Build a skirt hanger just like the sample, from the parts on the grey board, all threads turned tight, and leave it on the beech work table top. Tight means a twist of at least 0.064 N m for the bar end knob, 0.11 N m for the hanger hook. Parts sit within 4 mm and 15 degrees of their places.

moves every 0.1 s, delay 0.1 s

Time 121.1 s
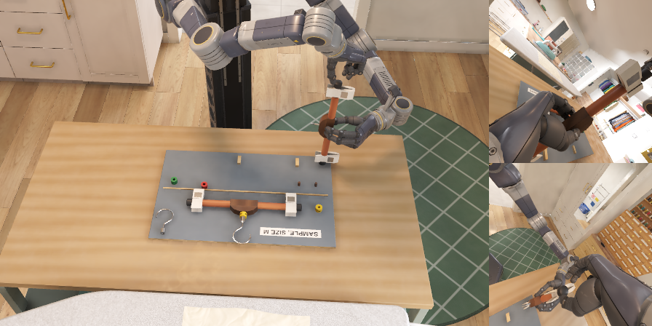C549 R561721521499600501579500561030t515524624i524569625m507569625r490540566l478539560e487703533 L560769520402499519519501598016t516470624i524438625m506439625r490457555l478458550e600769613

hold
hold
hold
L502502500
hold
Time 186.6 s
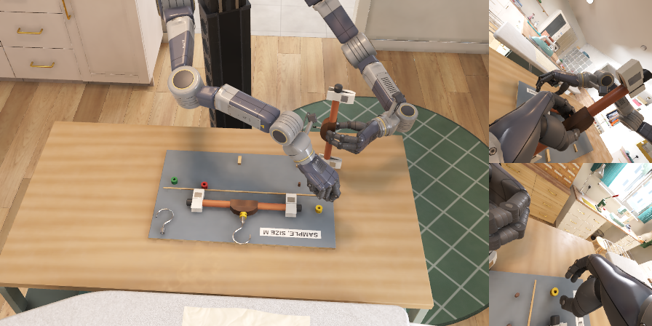C549 R552792476500600500586500449033t515523624i524571625m506571626r490540566l479539560e467737529 L561770517402500520520500598016t516469624i525438625m507439625r490457555l478458550e598768607

R502510501
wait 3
Lt499473489i497512496
hold
R500501501
hold
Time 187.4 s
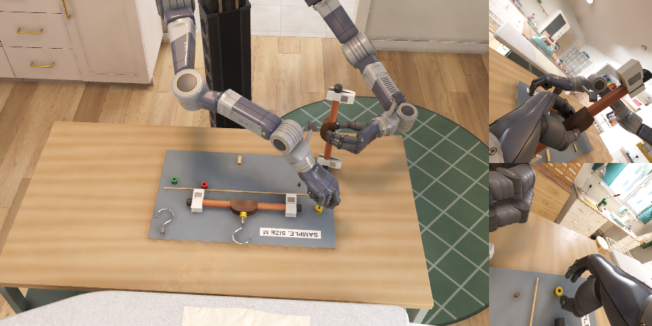C549 R553795476500600500586500449033t515523624i524571625m506571626r490540566l479539560e468738530 L561770517402500520520500598016t516469624i524438625m507439625r490457555l478458550e598768607

hold
hold
R501502501
R501505501
R502509501e488504499
R502512502500499500500
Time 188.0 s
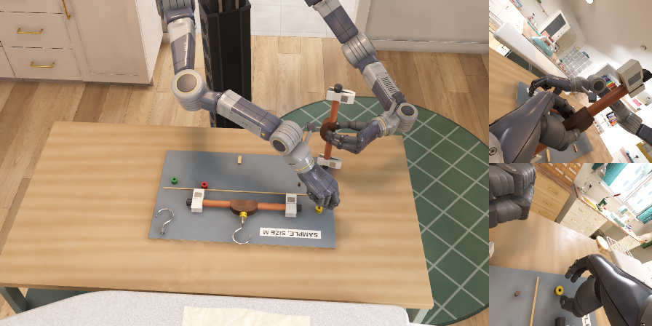C549 R552797476500600500586500449033t515523624i524571625m506571626r490540566l479539560e468739530 L561770517402500520520500598016t516469624i524438625m507439625r490457555l478458550e598768607

R502514501
R501516501
R501515501
R502512501
R501509502
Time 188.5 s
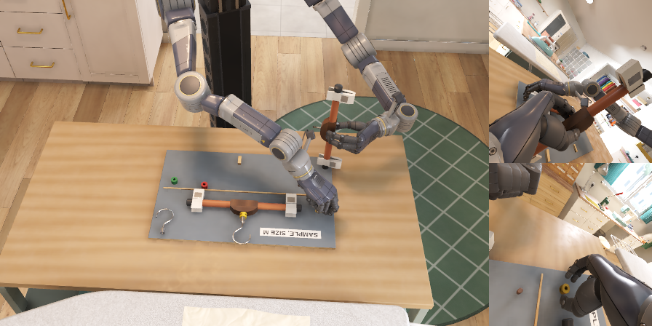C549 R553804476500600500587500450033t515523624i524571625m506571626r490540566l479539560e470742531 L561770517402500520520500598016t516469624i524438625m507439625r490457555l478458550e598769607

R501506502
hold
hold
Rt500504500i500496500m500495499
Rt500505500i500495500m500494499
Rm500494500
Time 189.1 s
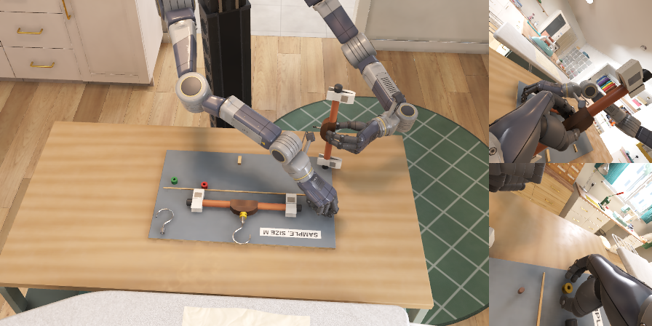C549 R553805476500600500587500450029t515525624i524569625m506569625r490540566l479539560e470743532 L561770517402500520520500598016t516469624i524438625m507439625r490457555l478458550e598769607

Rt500504500i500495500m500495500
Rt500504500i500495500m500495500
Rt500504500i500495500m500495500
Rt500504500i500495500m500495500
Rt500504500i500495500m500495500
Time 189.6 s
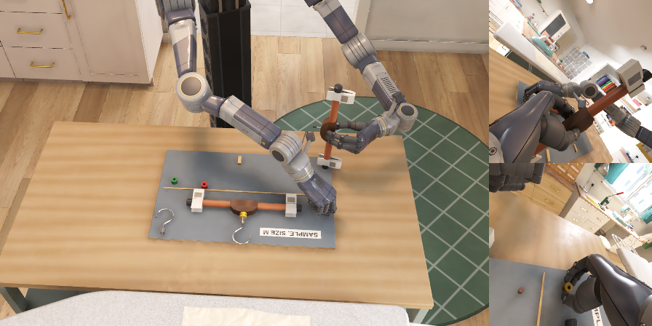C549 R553805476500600500587500450015t515531624i524562625m506561625r490540566l479539560e470743532 L561770517402500520520500598016t516469624i524438625m507439625r490457555l478458550e598769607

Rt500499500i500495500m500499500
Rt500504499i499499499m500498499
Rt501510497i499498499m500496498r500500498l500501498
Rt501515495i499496498m500494497r500500497l501500497
Rt501511497i499496499m500495498l501501497
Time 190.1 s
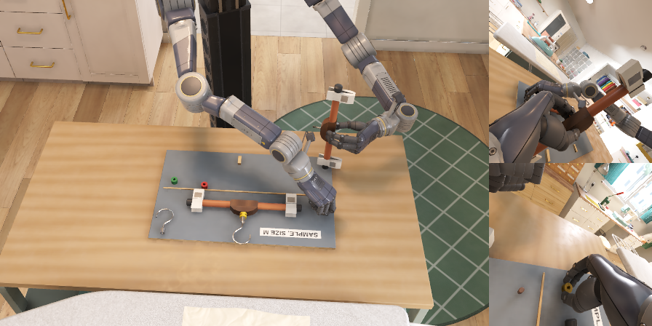C549 R553805476500600500587500450012t516532624i524559625m506559625r490540565l479539559e470742532 L561770517402500520520500598016t516469624i524438625m507439625r490457555l478458550e598769607

Rt500509498r500500497l501501497
Rr500500497
Ri499495498l500500498
Rt500509497r500500497l500500498
hold
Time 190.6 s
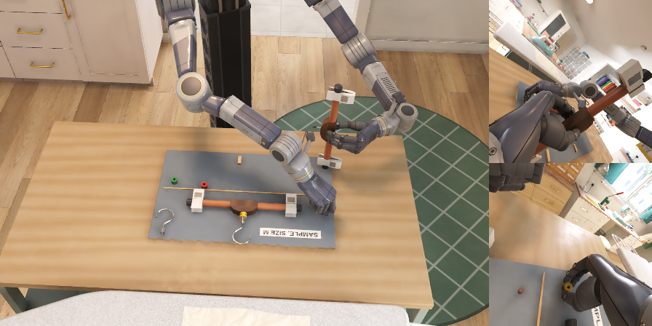C549 R553805476500600500587500450011t516533624i524559625m507559625r491540561l479540555e470743532 L561770517402500520520500598016t516469624i524438625m507439625r490457555l478458550e598769607

R501498501501500500500r499500497l500501498
R500493501
R499485503502503498500
R497478505505506495500i499496499r500501499l500501498
R494475509509510490500e461502496
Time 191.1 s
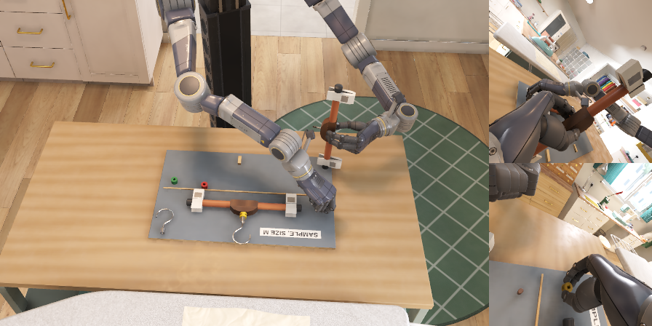C549 R552800477503600503585499447011t516533624i524559625m507559625r490540558l478541552e466741530 L561770517402500520520500598016t516469624i524438625m507439625r490457555l478458550e598769607

R491476514512515485500e452508499
R489481517514518482500r500501499
R488486520515519481500t500511497i499494498m499494497
R488488521516520481500t500512496m499493497r500502499
R489490522516520480500t500513496
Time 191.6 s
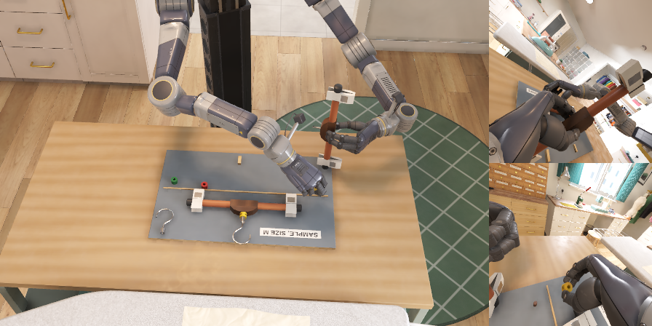C549 R547789485537591520563491423011t516533624i524559625m506559625r490542556l478542551e445749534 L561770517402500520520500598016t516469624i524438625m507439625r490457555l478458550e598768607

R489491523516520480500i499494498
R489492524516520480500e464537537
R489492524516520480500
R490493525516520481500
R491493525516520481500
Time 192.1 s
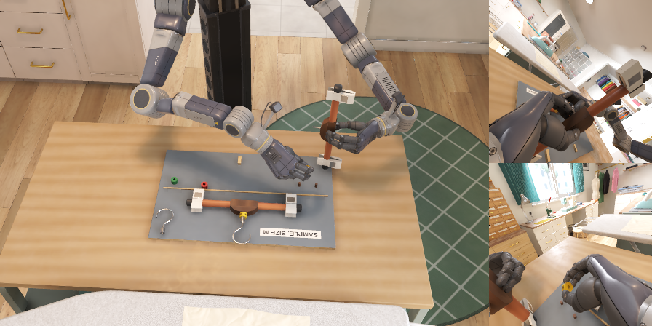C549 R541782497576562520526500403010t515534624i524559625m506559625r490543556l478542551e433771554 L561770517402500520520500598016t516469624i524438625m507439625r490457555l478458550e598768607

R492493525516519480500
R493493526516519480500
R495493525515519481500
R498493521513517483500e522518565
R499494518512514486500e527510559
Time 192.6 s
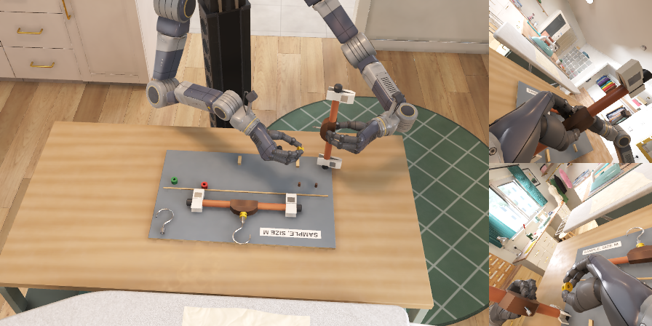C549 R536776509597525500494525403010t515534624i524559625m506559625r490543556l478542551e443789591 L561770517402500520520500598016t516469624i524438625m507439625r490457555l478458550e598768607

R499493516511513486500e547504567
R501491520511514486500e564493576
R503490524511514487500e558482570
R509493522509511491500e534481546
R515494516506506495500e512490520
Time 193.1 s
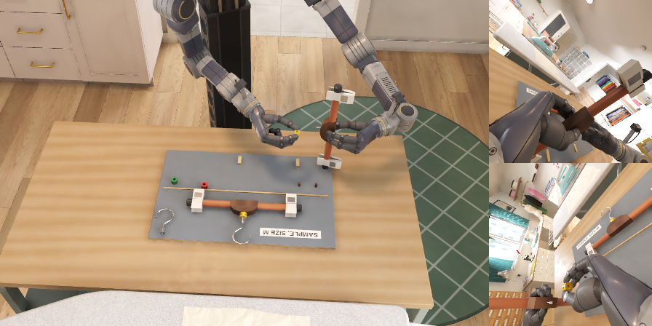C549 R535770520597502478480547414010t515534624i524559625m506559625r490543556l478542551e471783627 L561770517402500520520500598016t516469624i524438625m507438625r490457555l478458550e598768607

R516497508503503498500e501499502
R513500502501501499500e497504494
R509501501e493506491
R505501501
Rt499512496
